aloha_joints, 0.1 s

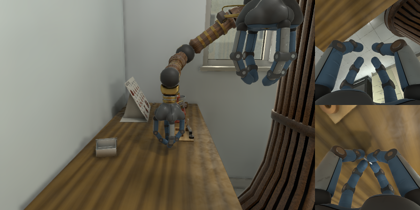R joints 21 54 -100 88 54 -80 -18, 578 54 44, 0 0 -100, -3 100 0, 26, tips 0 -23 178, 12 0 173, 0 23 178, -13 0 173. L joints -88 -62 98 140 77 -115 133, 413 418 367, 0 0 -100, 0 -100 0, 36, tips 0 28 179, 27 0 179, 0 -27 179, -27 0 179. Torso joints 524. Base. Camera 703 892 420, -9 -97 -24, -100 9 0
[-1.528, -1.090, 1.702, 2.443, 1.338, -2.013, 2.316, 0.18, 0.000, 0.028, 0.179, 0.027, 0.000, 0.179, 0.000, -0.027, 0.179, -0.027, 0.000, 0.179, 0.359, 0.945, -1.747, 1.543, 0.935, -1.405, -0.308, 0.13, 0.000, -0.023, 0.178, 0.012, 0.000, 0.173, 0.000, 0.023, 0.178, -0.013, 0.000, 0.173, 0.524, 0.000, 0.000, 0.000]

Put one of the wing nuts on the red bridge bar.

[-1.529, -1.090, 1.702, 2.444, 1.338, -2.013, 2.317, 0.18, 0.000, 0.027, 0.179, 0.027, 0.000, 0.179, 0.000, -0.027, 0.179, -0.027, 0.000, 0.179, 0.474, 0.996, -1.819, 1.672, 0.962, -1.414, -0.483, 0.06, 0.000, -0.015, 0.174, 0.011, 0.000, 0.173, 0.000, 0.011, 0.173, -0.012, 0.000, 0.172, 0.524, 0.000, 0.000, 0.001]
